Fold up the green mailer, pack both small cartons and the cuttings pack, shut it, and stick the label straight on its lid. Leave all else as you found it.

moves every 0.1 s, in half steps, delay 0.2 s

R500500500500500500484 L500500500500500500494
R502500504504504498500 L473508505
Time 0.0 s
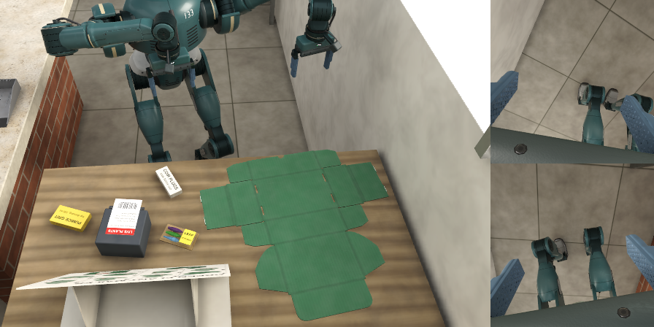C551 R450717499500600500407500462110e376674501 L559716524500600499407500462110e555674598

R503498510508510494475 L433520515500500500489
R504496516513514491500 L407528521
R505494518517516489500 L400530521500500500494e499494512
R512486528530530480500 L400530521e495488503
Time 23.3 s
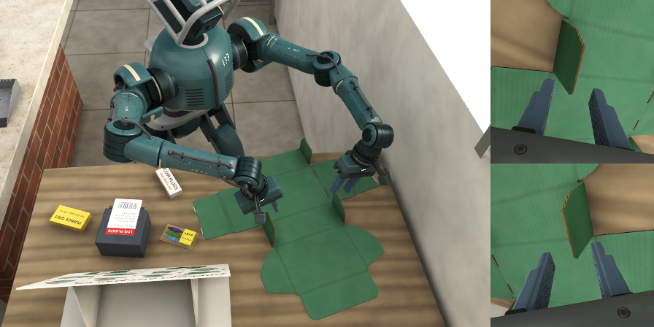C551 R517744405522597508409524466049e431681415 L578743428480598492408478467047e567694504

R436502515496498513500 L537504553504500491500e531478551
R439504518496498509519 L534506552503500492519e530484550
R441506517496500509500 L532506553503500492500
R441508517498500510519 L533504555504500491519
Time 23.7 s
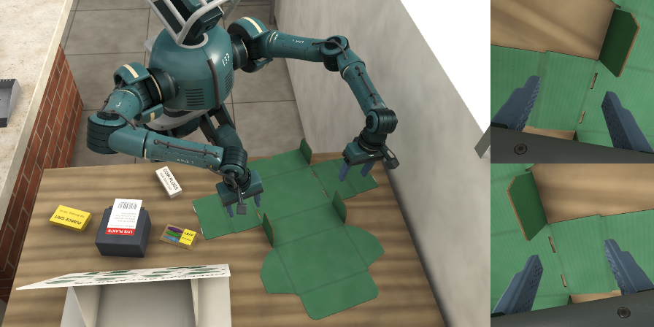C551 R502744408512599504407513465076e422678416 L587743440489599495407488466076e575689515

R442508519498500510500 L534506552503500492500
R444514518497500508514 L533512550503500494515
R449530515497500508500 L529530546503500494500
R459540512498500505500e471524492 L521544536503500494500e515506528
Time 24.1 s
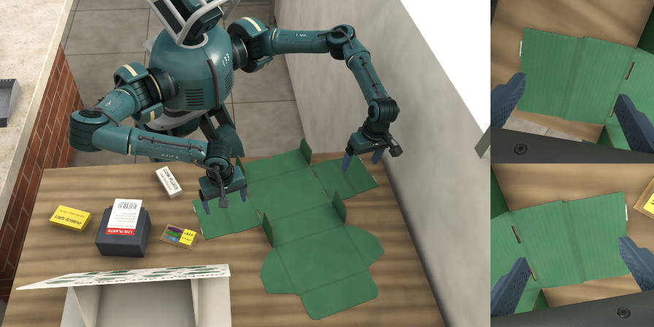C551 R489746412505600502406506465104e413678417 L595745452495600498406494465104e580688526

R479528507499500503500e485524492 L512532519
R494510501
hold
hold
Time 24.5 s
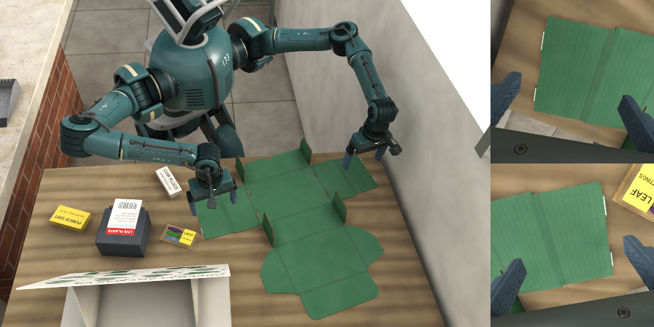C551 R484752413503600501406503465105e409681416 L597751457498600499406497465104e582689530

R498534501 L500536500
R497568504 L501568502
R498564501 L501566502
R498542501 L500542500e503514496
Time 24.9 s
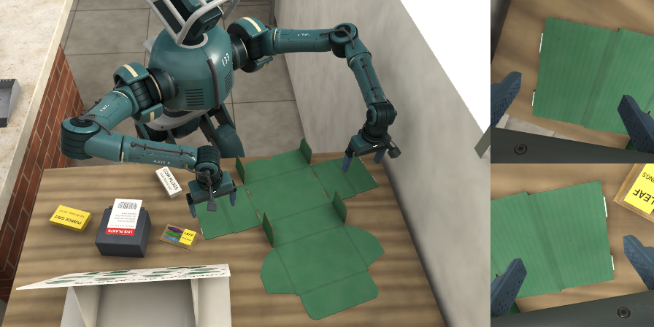C551 R483759414502600501406503465105e409684415 L598758457498600499406497465104e583692530

R498530501e503524492 L500530500e501506497
R501524502500500500491e500526491 L498524501500500500491
R505514502 L493514499
R513508504500500500485 L489508497500500500486
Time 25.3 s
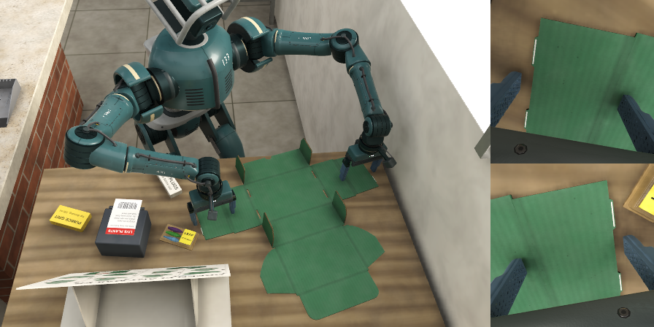C551 R483766414502600501406502465101e410689413 L598766457498600499406498465100e583695529

R517508507 L486508494
R519508506 L480508492
R520508508
R520508508502500499500 L480508492501500502500
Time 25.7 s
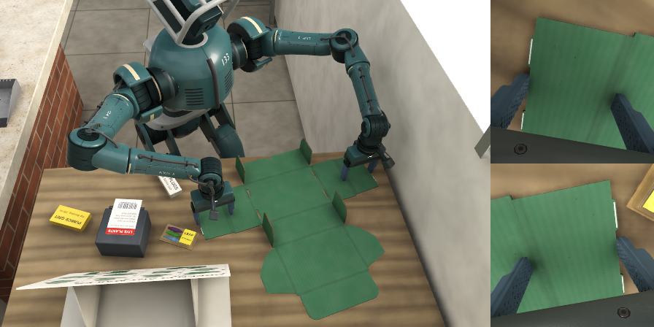C551 R484766414501600500406501465091e412689413 L597766457499600499406499465088e583695529

R520502508497500511505 L480502492504500491500
R520496508492500520500 L480496492508500480500
R523486509497500508500 L477486491505500493500
R524478508504500491500 L477478490498500510500
